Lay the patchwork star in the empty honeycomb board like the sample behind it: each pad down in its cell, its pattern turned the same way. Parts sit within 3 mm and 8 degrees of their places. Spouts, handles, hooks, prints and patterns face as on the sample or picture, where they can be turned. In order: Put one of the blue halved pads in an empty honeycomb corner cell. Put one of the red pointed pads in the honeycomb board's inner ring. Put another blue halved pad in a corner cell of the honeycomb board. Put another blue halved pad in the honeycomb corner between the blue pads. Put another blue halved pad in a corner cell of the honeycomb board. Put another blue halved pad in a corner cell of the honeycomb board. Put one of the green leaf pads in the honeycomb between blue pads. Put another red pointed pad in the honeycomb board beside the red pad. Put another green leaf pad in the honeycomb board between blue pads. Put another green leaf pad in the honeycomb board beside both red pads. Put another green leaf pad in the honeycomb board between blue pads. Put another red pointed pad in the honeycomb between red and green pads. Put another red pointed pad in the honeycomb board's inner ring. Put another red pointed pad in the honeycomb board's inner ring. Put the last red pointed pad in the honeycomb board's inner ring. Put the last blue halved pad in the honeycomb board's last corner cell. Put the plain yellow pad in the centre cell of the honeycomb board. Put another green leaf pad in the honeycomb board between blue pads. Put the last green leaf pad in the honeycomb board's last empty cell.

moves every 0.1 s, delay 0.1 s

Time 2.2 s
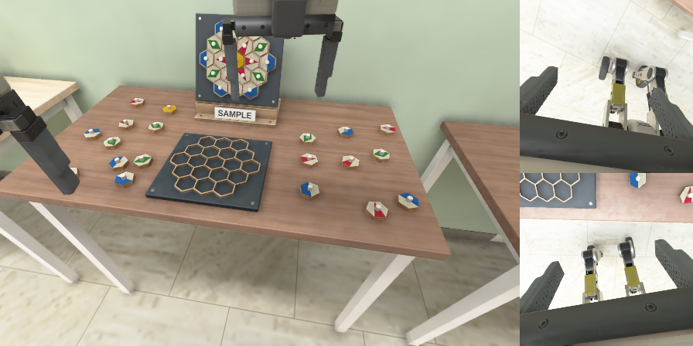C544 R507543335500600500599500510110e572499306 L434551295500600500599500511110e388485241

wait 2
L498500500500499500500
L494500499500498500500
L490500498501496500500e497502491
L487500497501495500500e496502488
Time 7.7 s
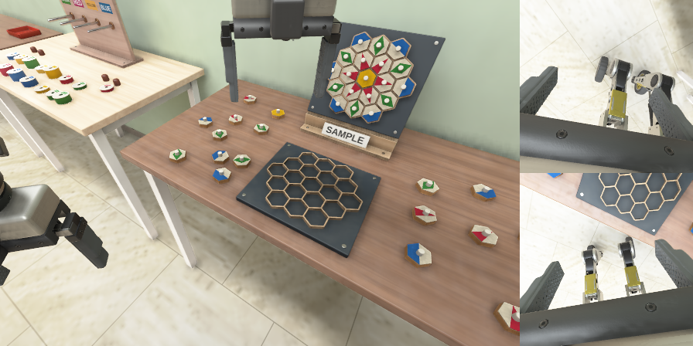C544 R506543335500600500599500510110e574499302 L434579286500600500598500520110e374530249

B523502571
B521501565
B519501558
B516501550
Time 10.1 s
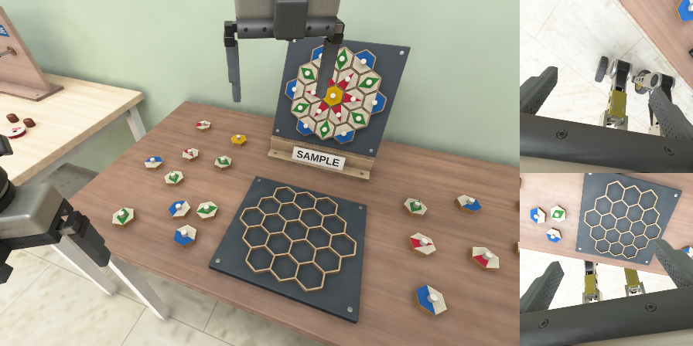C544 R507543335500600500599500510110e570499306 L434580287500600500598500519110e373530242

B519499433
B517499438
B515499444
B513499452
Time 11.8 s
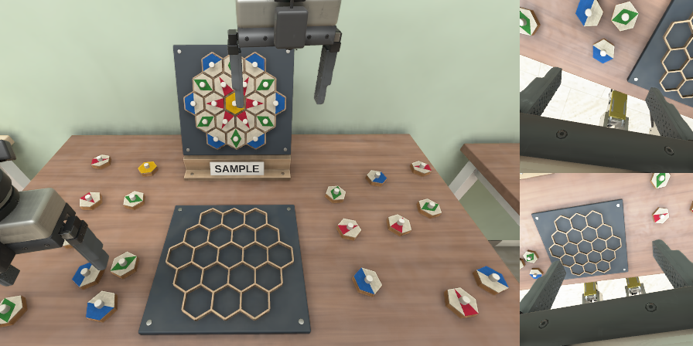C544 R508547334500600500600500509089e573500306 L434583287500600500598500519086e374531247

R519543496500503500460 L497538500500500500460
R521545495500503500464 L497539500500500500468
R522546496500503500500e522518497 L498536500
R523545496500503500500 L499528500
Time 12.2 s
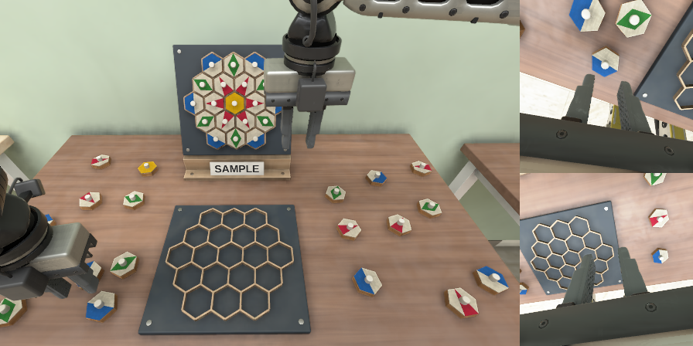C544 R517566333500600500600500505029e583509306 L432600287500600499598500519029e373536246

R523544495500503500500 L499520500
R524543495500503500500 L499511500
R526542495500503500500
R528541495500503500500
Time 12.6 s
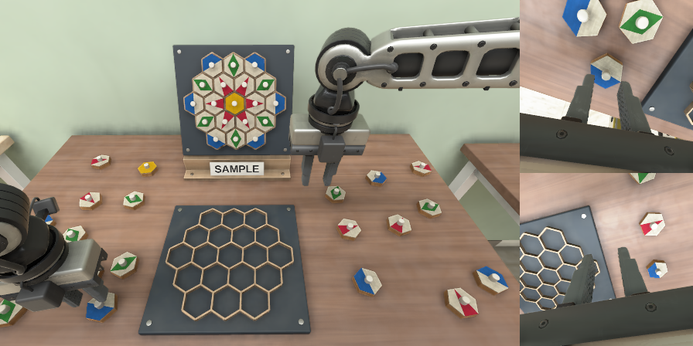C544 R528586331500600500600500500029e592518304 L432607287500600500598500519029e374539246

R530540494500503500500
R532535493500503500500e522512485
R533528494500503500500
R528518495500502500500
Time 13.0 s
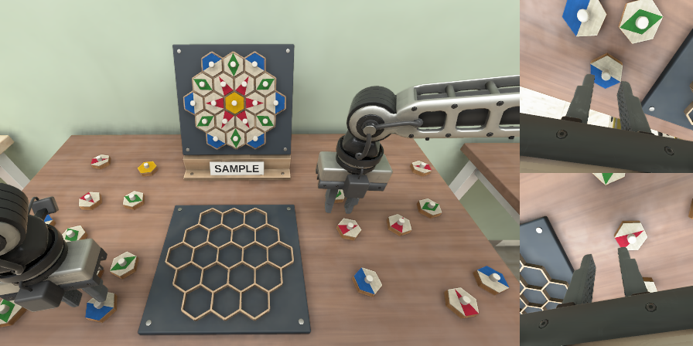C544 R541602328500600500600500495029e602525298 L432607287500600500598500519029e374538246

R521511496500502499500
R511505498
R503501499
hold
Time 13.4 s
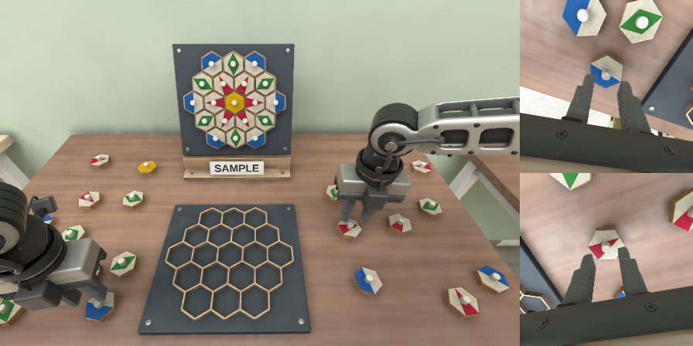C544 R549607327500600500600500493029e608527293 L432607287500600500598500519029e374538246

R500500500
L500502500
L500510500
L500519500
L500519500
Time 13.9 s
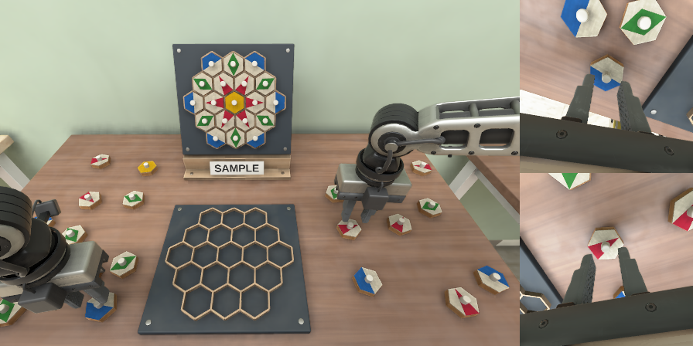C544 R549607327500600500600500493029e608527293 L432610287500600500598500519029e374539246

L500514500e502501504
L500507500
hold
hold
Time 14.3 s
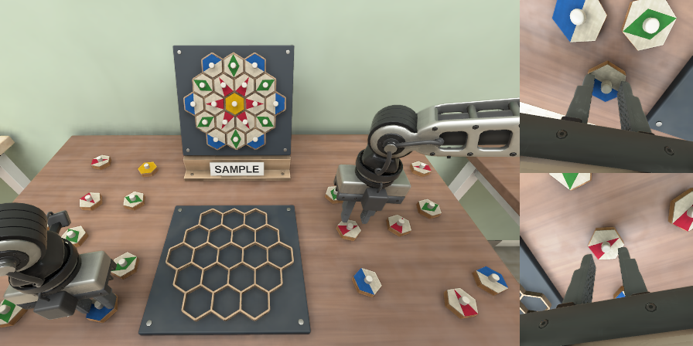C544 R549607327500600500600500493029e608527293 L432616287500600500598500519029e374541247

L500500500500500500471
hold
hold
hold
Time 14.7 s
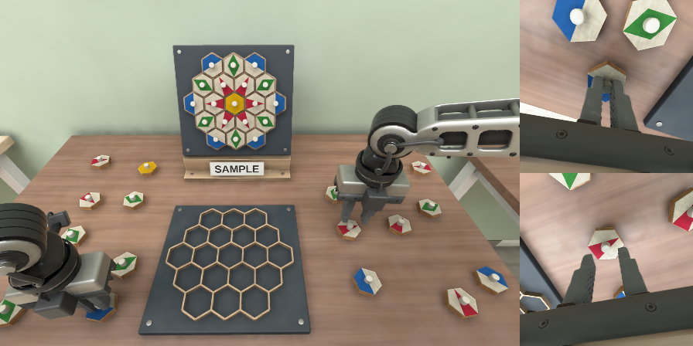C544 R549607327500600500600500493029e608527293 L432616287500600500598500519010e374541247

L500498500
L500487500
L502475500
L514470501500496500500
L527472501500491500500
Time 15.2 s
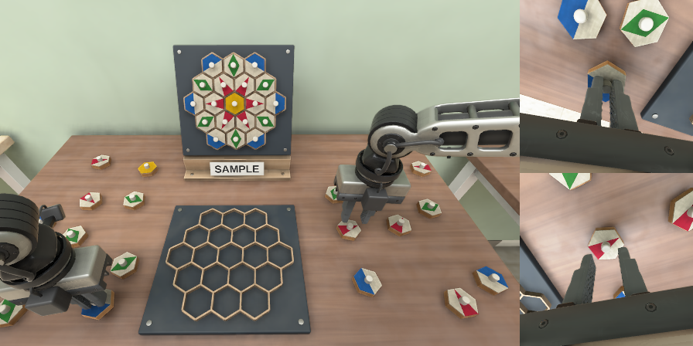C544 R549607327500600500600500493029e608527293 L432610287500600500598500519010e374539247

L540482501500488500500
L548492501500487500500
L552498502500486500500e532512554
L552500501500486500500e539511552
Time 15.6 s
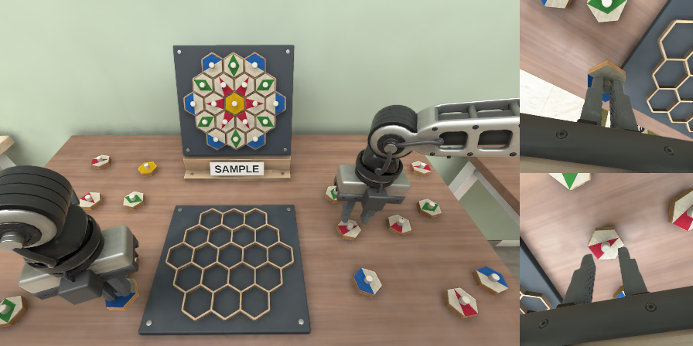C544 R549607327501600500600499493029e608527293 L449601287500600500594500535010e381542263

L552500501500486500500
L552500501500485499500
L552500501500485499500
L552501501500486499500
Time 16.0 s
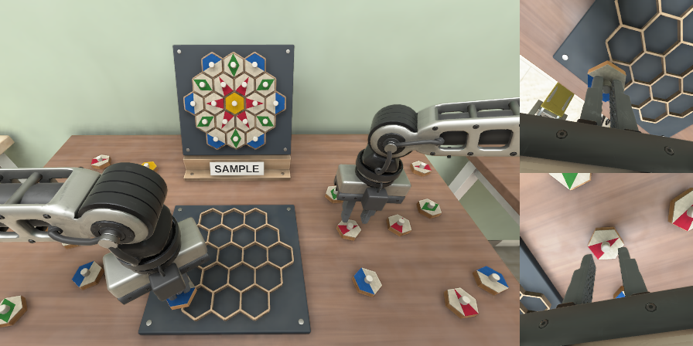C544 R549607327501600500600499493029e608527293 L472601288500600500584500555010e400547284

L550503501500486499500
L544506501500486500500
L532512501501488500500
L519515500501491499500
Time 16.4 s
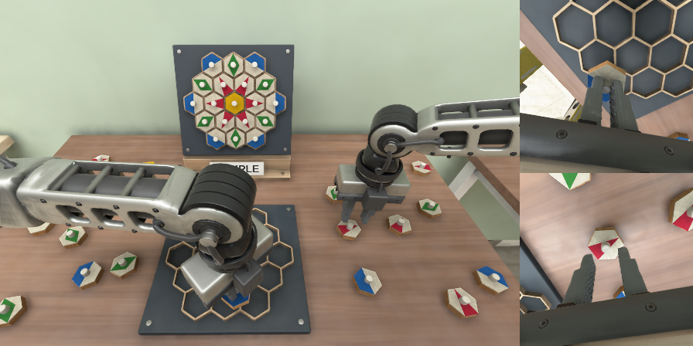C544 R549607327501600500600499493029e608527293 L493603289500600499570501572010e422552295

L508510500500495499500
hold
hold
L500500500500500500500
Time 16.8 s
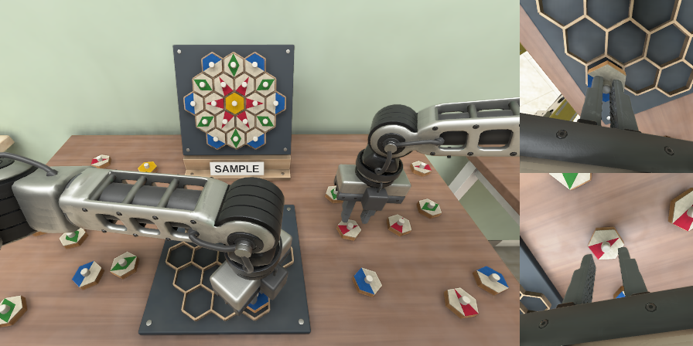C544 R549607327500600500600500493029e608527293 L499607289500600500563500577010e427555296

R500501500
R500507500 L500503499
R500512501 L499506498
R500514500 L499508499
R500513500 L500508500
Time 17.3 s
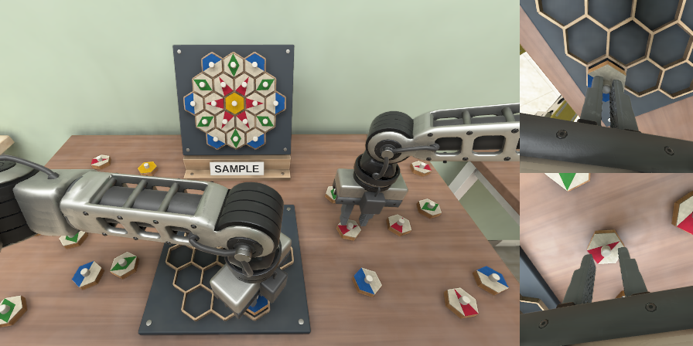C544 R549611327501600500600500493029e607529294 L499609288500600500563500577010e427556295

R500511500 L500508500
R500509500 L500507500
R499505500 L500504500
hold
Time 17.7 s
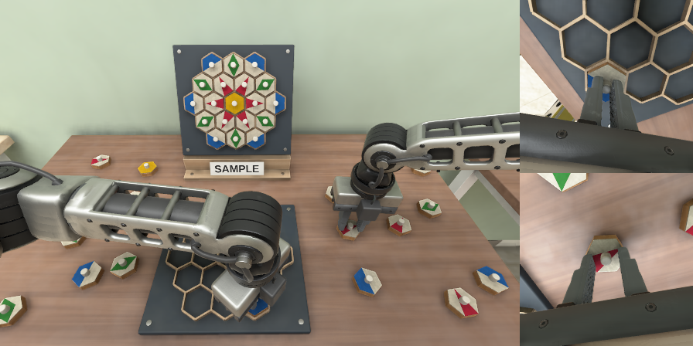C544 R549615327501600500600499493029e606531295 L499612288500600500563500577010e426557295

R500500500
R500500500500500500471 L500500500500500500519
hold
hold
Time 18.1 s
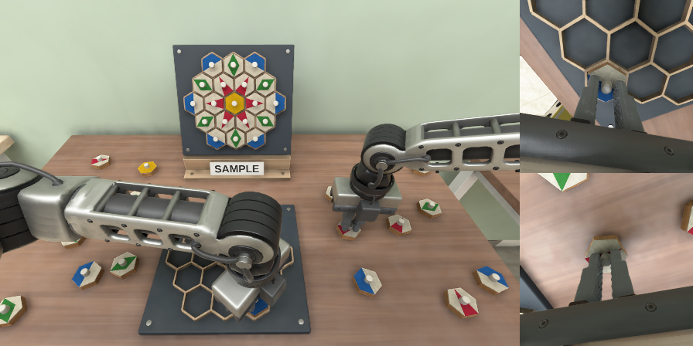C544 R549615327500600500600500493011e606531295 L499612288500600500563500577029e426557295

hold
R500498500 L500499500
R500487500 L500492500
R498475500 L497484500
R488470496499502500500 L483483502500497500500
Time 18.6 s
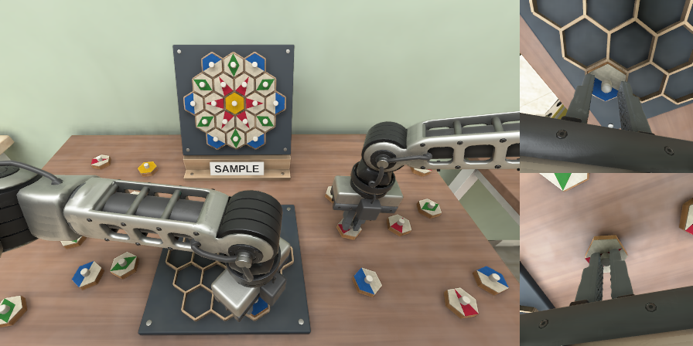C544 R549613327500600500600500493010e607530294 L498610288500600500563500578029e426557295

R476472492499504500500 L466487506500493500500
R463482488500505500500 L455494507500490500500
R455492485500506500500e472494522 L451498508500488500500
R453498484500506500500e465496524 L450500508500487500500
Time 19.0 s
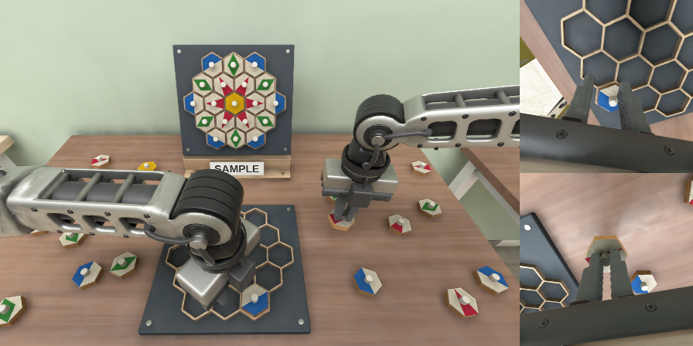C544 R539602323500600500599500488010e603526298 L486605290500600500556500583029e413553291

R452500484500506500500e462499523 L450500508500487500500
R452500484500506501500e459502521 L451500508500488500500
R452500485500506501500e459502518 L451500508500488501500
R455504485500506501500 L450500508500488501500
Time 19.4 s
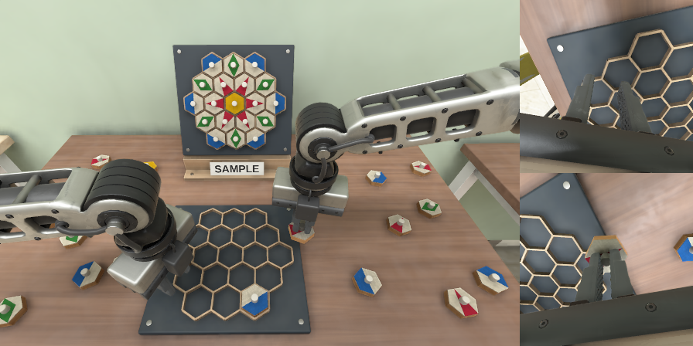C544 R517602316501600500598499479010e586526308 L463605294501600500538499592029e393549277

R459507486500506500500 L450500508500488500500
R470511490500505500500 L450500508500488500500
R483514494500504500500 L451501507500488500500
R493510498 L453501508500488500500
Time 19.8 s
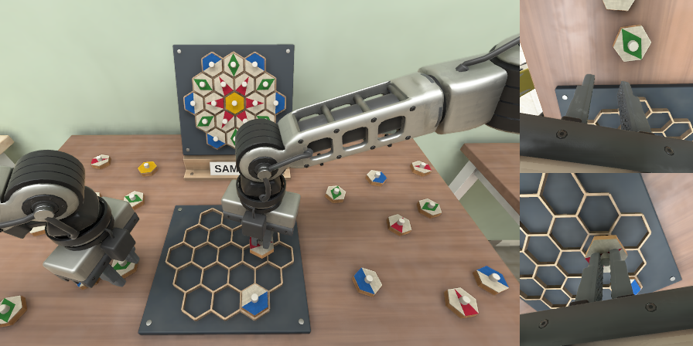C544 R500604310501600500595499470010e569528313 L441605297501600500520500598029e379543259

R498503500500501501500 L457502507500488501500
L466504505500489501500
R501500500 L477506504500492500500
L488505502500496500500
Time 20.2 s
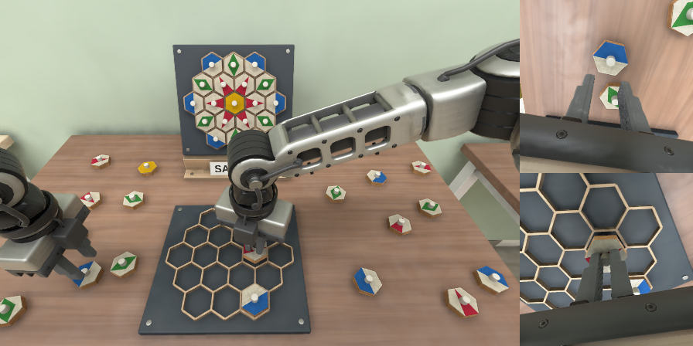C544 R498607310500600500595500468010e567530313 L422606300500600500502500600029e374540247

hold
hold
hold
R499505500 L500511501
